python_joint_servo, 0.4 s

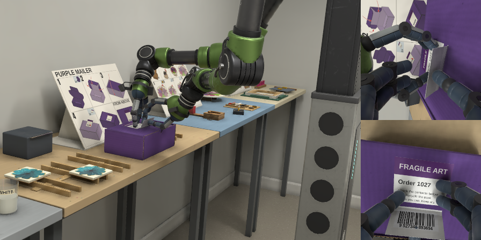R joints -8 21 63 40 -86 82, 576 -77 101, 3 0 -100, 21 -98 0, 40, tips 0 -30 146, 12 28 146, -12 27 146. L joints -48 4 78 -23 -64 56, 529 -75 129, 93 1 -37, -37 -1 -93, 27, tips 0 24 146, 12 -20 146, -12 -20 147. Torso joints 842. Base. Camera -290 1416 491, 41 -88 -21, -90 -44 6
right.servo_j([-0.148, 0.370, 1.099, 0.697, -1.508, 1.437])
right.gripper.move(0.040)
right.move_thumb(0.000, -0.030, 0.146)
right.move_index(0.012, 0.028, 0.146)
right.move_middle(-0.012, 0.027, 0.146)
left.servo_j([-0.841, 0.070, 1.363, -0.403, -1.123, 0.970])
left.gripper.move(0.027)
left.move_thumb(0.000, 0.024, 0.146)
left.move_index(0.012, -0.020, 0.146)
left.move_middle(-0.012, -0.020, 0.147)
torso.move(0.842)
base.move(0.000, 0.000, 0.000)

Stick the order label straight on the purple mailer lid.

right.servo_j([-0.148, 0.372, 1.082, 0.695, -1.493, 1.426])
right.gripper.move(0.042)
right.move_thumb(0.000, -0.029, 0.145)
right.move_index(0.012, 0.029, 0.147)
right.move_middle(-0.012, 0.030, 0.147)
left.servo_j([-0.824, 0.084, 1.364, -0.393, -1.130, 0.947])
left.gripper.move(0.009)
left.move_thumb(0.000, 0.009, 0.141)
left.move_index(0.012, -0.019, 0.146)
